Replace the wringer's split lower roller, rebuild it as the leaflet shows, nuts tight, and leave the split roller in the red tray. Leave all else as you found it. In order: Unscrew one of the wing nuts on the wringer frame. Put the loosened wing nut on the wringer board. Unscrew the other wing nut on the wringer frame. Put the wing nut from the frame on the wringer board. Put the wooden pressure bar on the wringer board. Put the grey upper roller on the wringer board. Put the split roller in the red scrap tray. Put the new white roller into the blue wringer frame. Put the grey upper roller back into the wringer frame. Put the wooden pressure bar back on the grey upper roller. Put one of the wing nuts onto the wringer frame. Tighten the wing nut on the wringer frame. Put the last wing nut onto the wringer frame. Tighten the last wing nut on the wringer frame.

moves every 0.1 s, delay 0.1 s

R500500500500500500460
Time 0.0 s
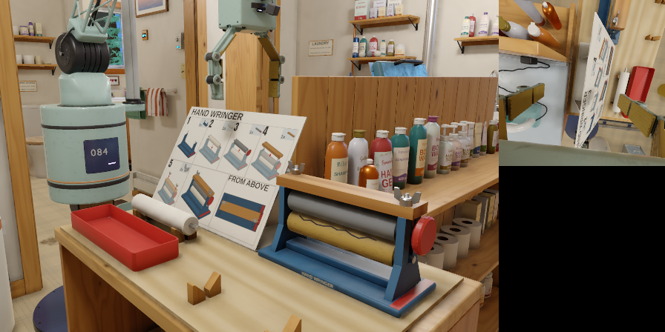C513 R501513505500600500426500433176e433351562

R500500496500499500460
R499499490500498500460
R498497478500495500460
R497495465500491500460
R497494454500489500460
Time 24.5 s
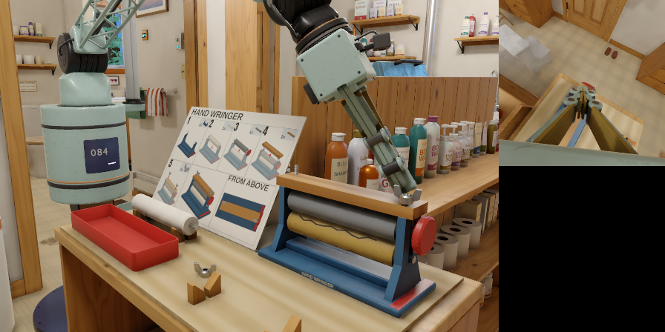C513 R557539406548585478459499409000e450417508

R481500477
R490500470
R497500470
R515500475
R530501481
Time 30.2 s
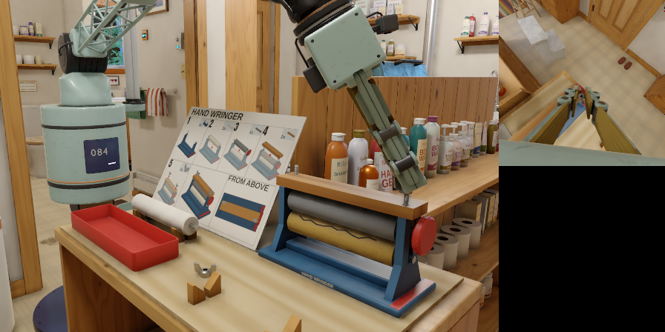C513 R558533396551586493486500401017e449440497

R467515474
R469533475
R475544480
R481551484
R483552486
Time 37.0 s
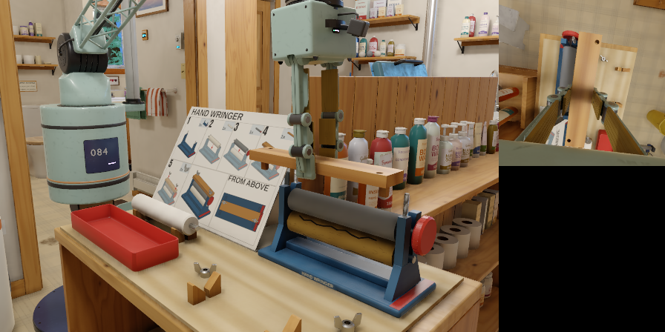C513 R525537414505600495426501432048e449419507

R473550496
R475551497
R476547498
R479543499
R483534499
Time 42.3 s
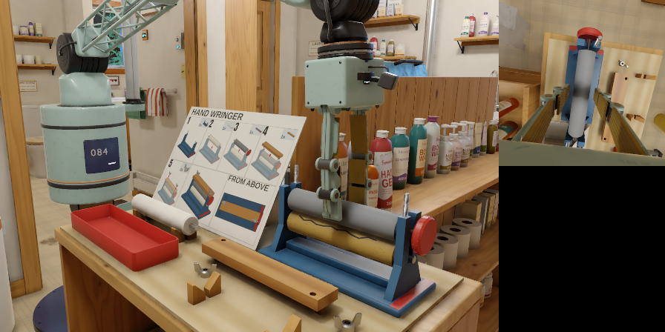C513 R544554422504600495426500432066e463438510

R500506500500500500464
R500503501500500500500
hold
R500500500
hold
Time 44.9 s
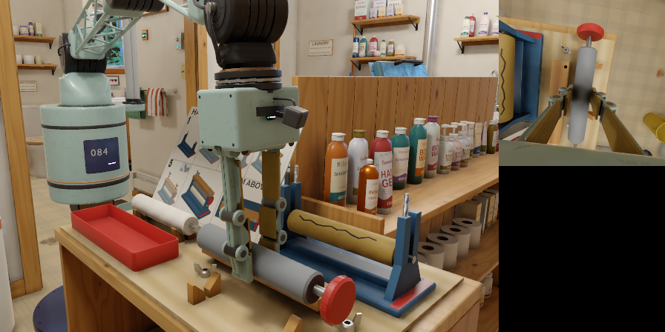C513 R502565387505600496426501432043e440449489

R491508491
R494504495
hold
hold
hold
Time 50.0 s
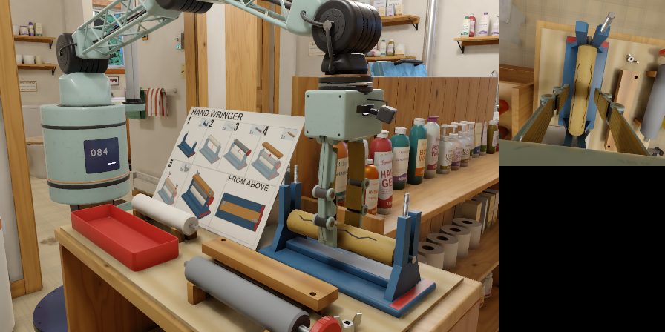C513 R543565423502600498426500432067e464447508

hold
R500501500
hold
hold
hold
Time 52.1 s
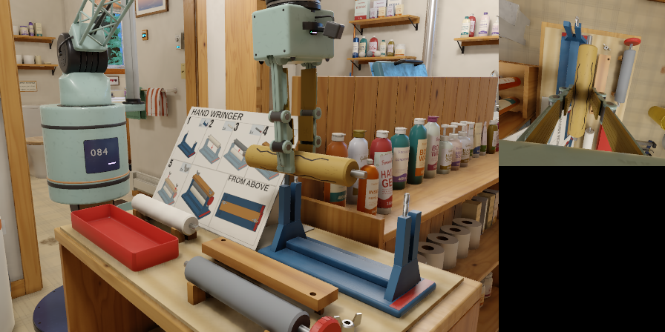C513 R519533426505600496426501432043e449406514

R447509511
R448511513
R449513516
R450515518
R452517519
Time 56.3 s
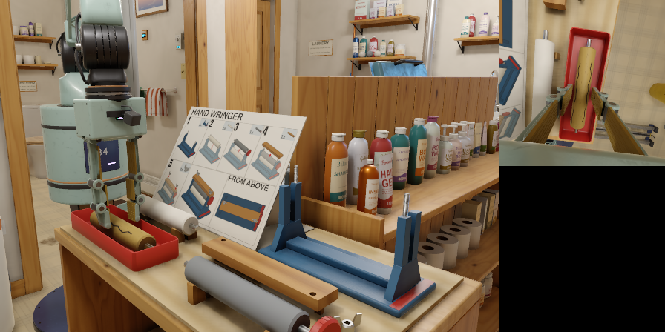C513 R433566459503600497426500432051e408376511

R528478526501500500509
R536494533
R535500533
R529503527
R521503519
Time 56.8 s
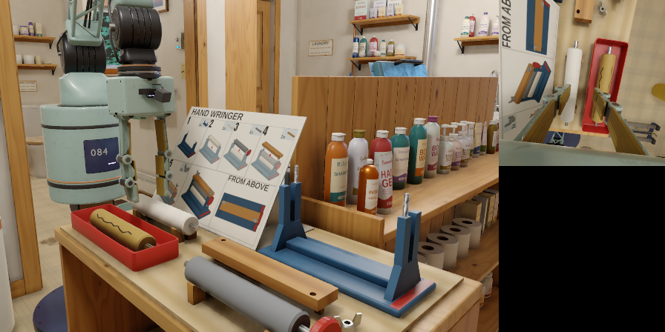C513 R447560472502600497426499433060e416371521

R512501511
R506501505
R502500502
hold
R500500500
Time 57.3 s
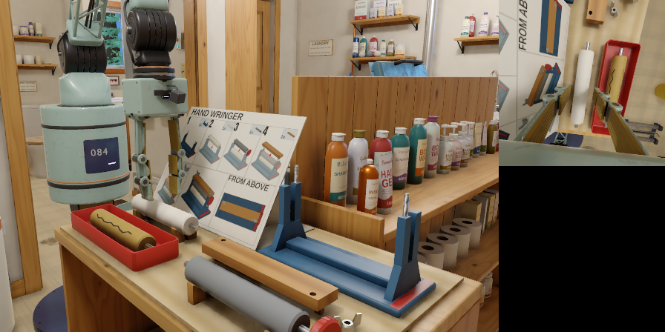C513 R452561476502600497426500432060e421371524

R500501500500500500500
hold
R500500500
hold
R500505499
R500512499
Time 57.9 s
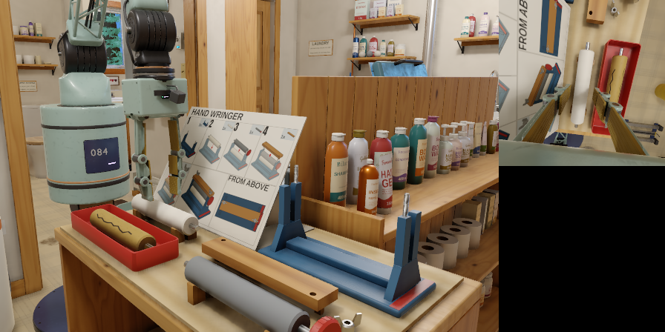C513 R452561476502600497426500432060e421372523

R500521499
R500525500
R500523500
R500517500
R500508500
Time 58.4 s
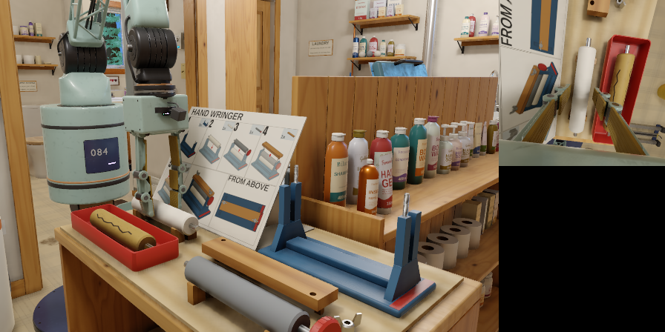C513 R452572476502600498426500432060e425379518

R500504500500500500470
R499502500
R500502500
R500501500
R499500500499500500500
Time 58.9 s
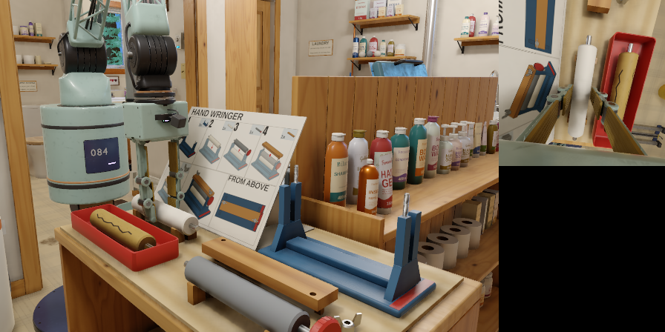C513 R452573476502600498426500432043e425380517

hold
hold
hold
hold
R499494499
R500486499
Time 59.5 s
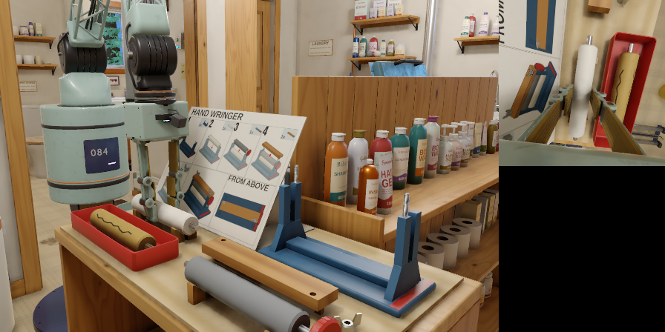C513 R452573476502600498426500432043e425380517

R504471496
R511460492
R524461482
R535470473
R542477468
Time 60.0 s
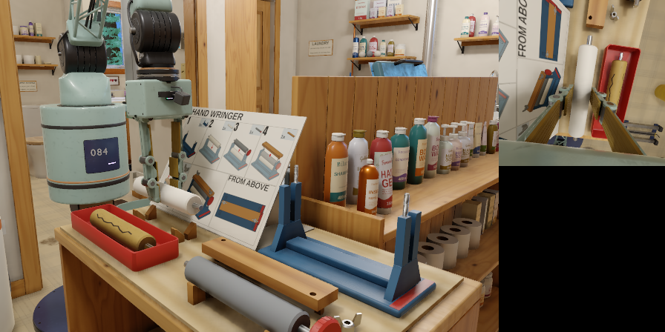C513 R458558471502600498426500433043e424373523

R543477467
R542476467
R541478468
R542478469
R542477468
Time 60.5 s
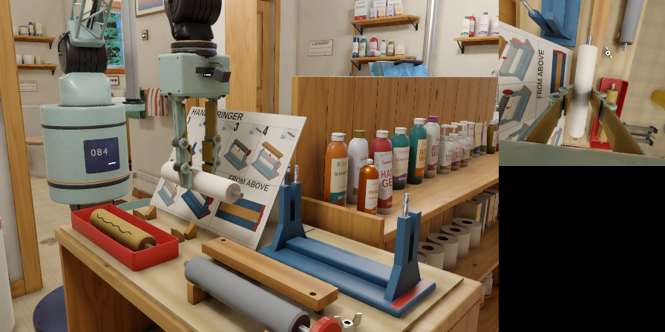C513 R477548455501600499426500433043e430378522

R542477468
R542478467
R543479469
R546481470
R548487474
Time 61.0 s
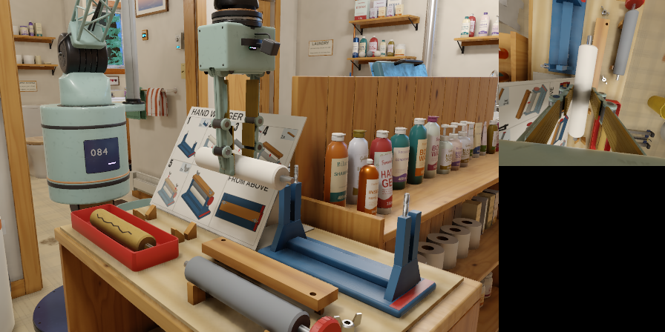C513 R501536437501600499426500433043e440392517

R551492477
R553498482498500498500
R554501485
R552503487
R548504489
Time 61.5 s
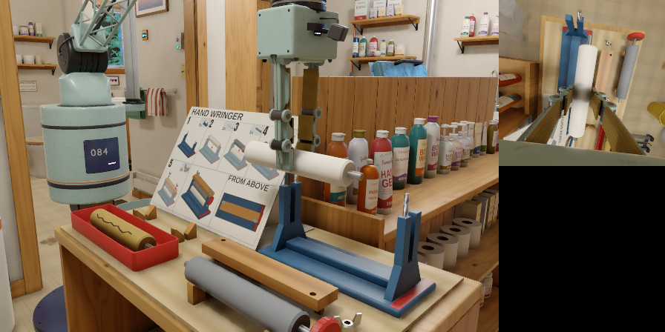C513 R528533427500600499426500433043e455417513

R537503492
R525502494
R515501496
R508499498
R503498499
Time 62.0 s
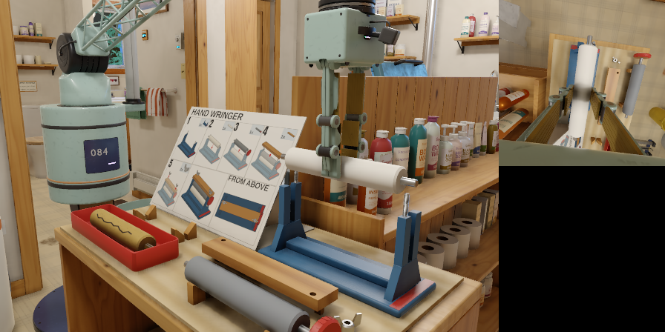C513 R542535423502600498426500432043e462433511

hold
hold
hold
R500504500
R500512499
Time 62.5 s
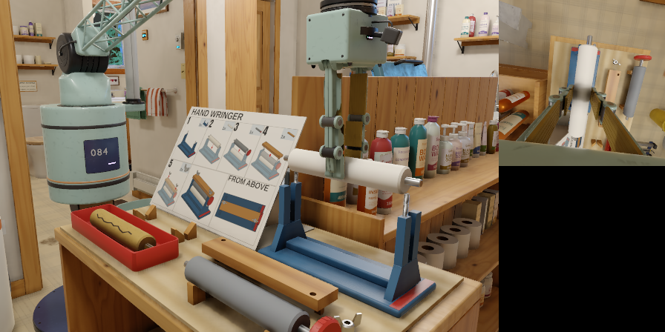C513 R543535423502600498426500432043e462432511

R501525499
R500533499
R500538500
R500537500
R500536500
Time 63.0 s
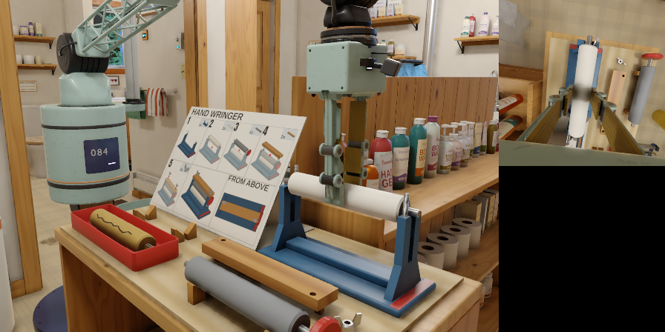C513 R543551423502600498426500433043e464441509

R499535500
R499526500
R499517499
R500508499
R499503500
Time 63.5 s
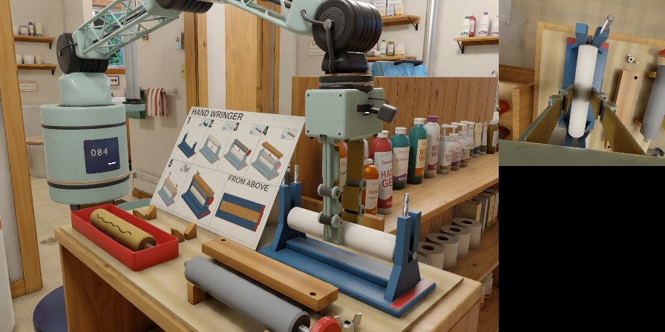C513 R543565423502600498426500433043e464448508

hold
hold
hold
R499500499500500500521
hold
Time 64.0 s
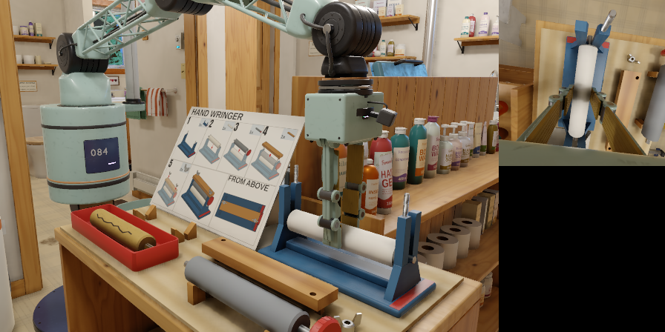C513 R543566423502600498426500433043e464448508

hold
R500499500
R500495501
R500487501
R499474500
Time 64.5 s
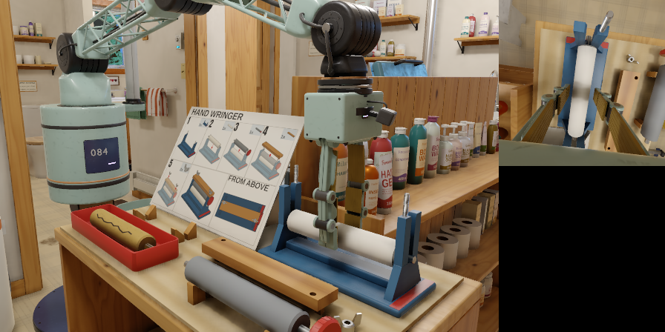C513 R543565423502600498426500433064e464446508

R495465497
R482470485500500500500
R469485472500500500503
R461499464500500500503
R460503463500500499503
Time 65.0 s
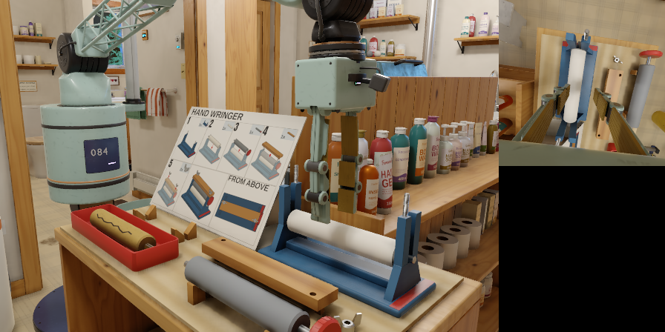C513 R534553415502600497426500432064e457439504

R460506463499500499500
R460508463
R459511465
R460511466499500499500
R463511468498500499500
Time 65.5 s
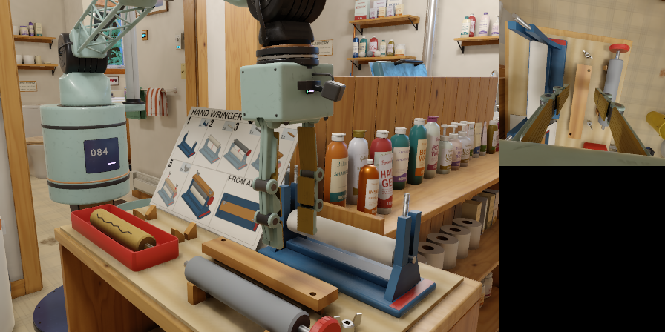C513 R513557397504600497426501432067e444443493

R467510471
R475508479
R483505485
R490502492
R495502495
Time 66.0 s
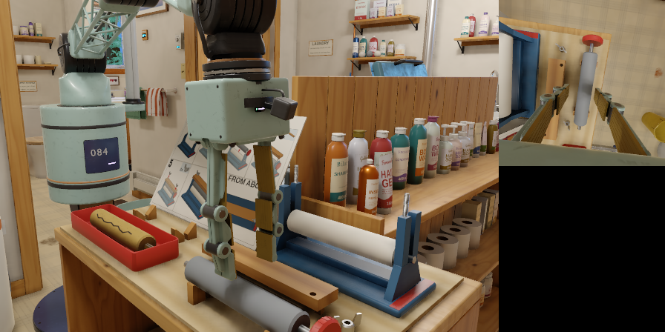C513 R499560386505600496427501432067e437447488

hold
hold
R500500500
hold
R500501500
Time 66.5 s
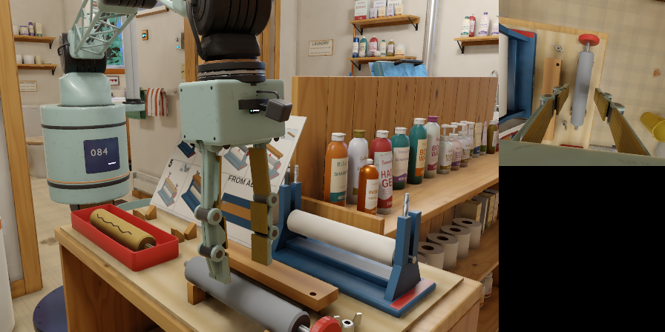C513 R498561385505600495426500432067e437447488

R501506499
R502513497
R502523497
R501530498
R501527499
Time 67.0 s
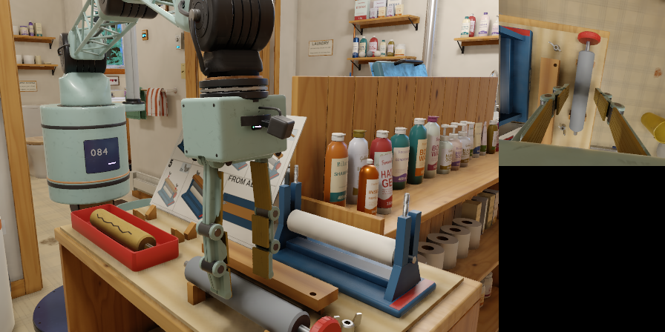C513 R499569384504600496426500432067e438456487

R500520499
R500509500
R500505500499500499463
R500503500
hold
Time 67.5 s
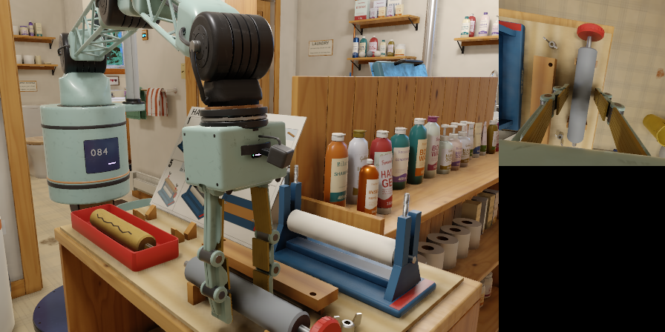C513 R499575384505600495426500432060e438458486

hold
hold
hold
hold
hold
R500494499
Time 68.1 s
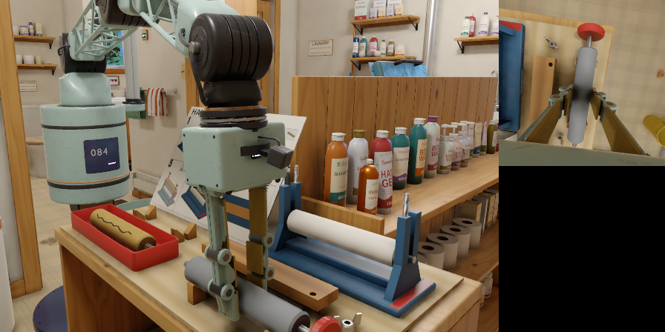C513 R499575384505600495426500432043e438458486

R500487500
R503473502
R508462506
R517457514
R526461522
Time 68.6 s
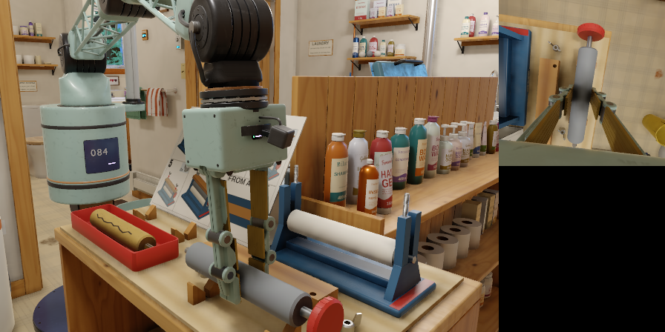C513 R500567385506600495426500432043e438451487

R531464527
R533465528
R532466528
R532466528
R533469528
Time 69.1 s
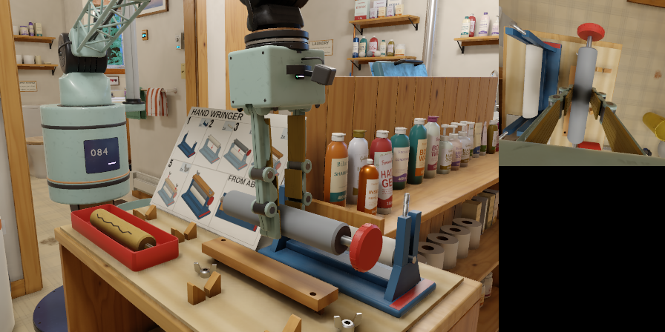C513 R515549397505600494426499432043e446437497

R535472529
R536479532
R536486534
R533492531
R528496526
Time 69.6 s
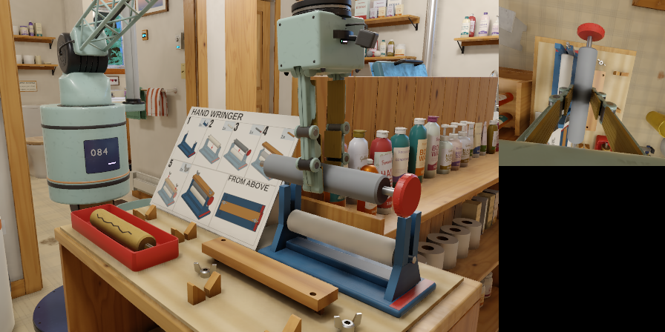C513 R533537413505600495426500432043e455430507

R520500519
R513500513
R507499507
R504498503
hold
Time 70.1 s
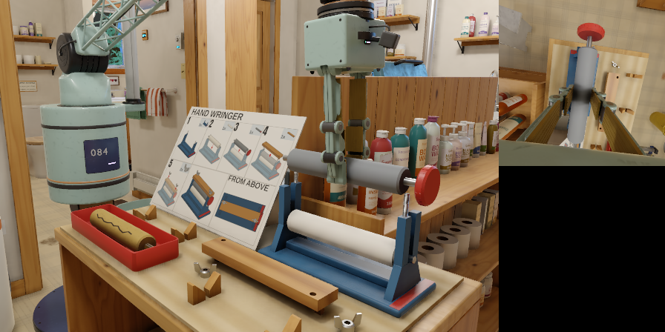C513 R543537422505600495426500432043e461429512

hold
hold
R500503500
R500510500
R500522499
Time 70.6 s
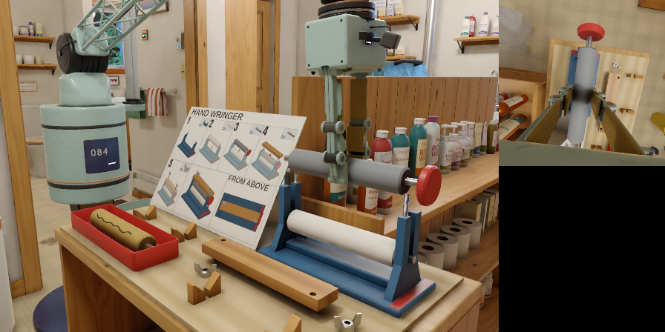C513 R544538422505600495426500432043e461430511

R500529499
R500532500
R500530500
R500521500
R499514500
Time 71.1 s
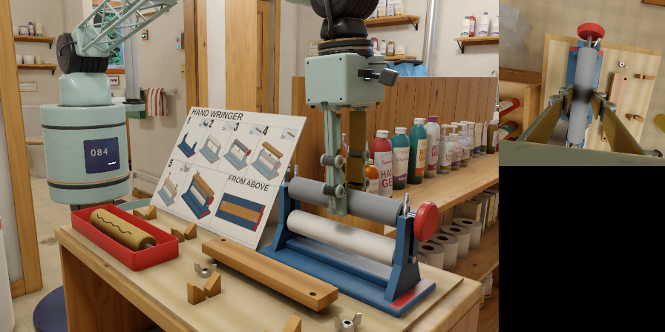C513 R544554422505600495426500432043e463438510

R499506500
R499502500
hold
hold
hold
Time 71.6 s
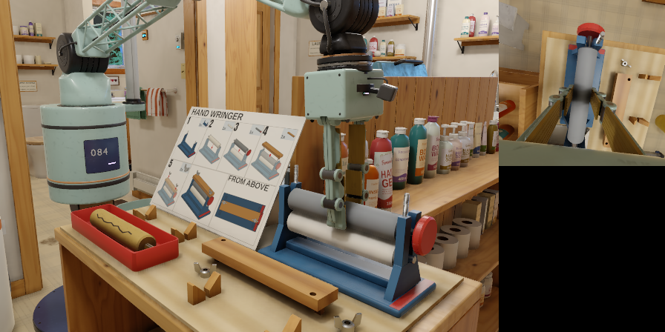C513 R544557422505600495426500433043e463439509

R500499499
hold
R500501499500500501521
R499500499
hold
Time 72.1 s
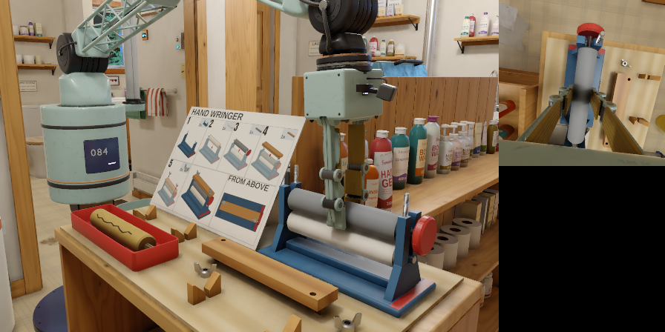C513 R544557422505600495426500433044e463439509

R499499501
R500499501
R500495501
R499487501
R497473500
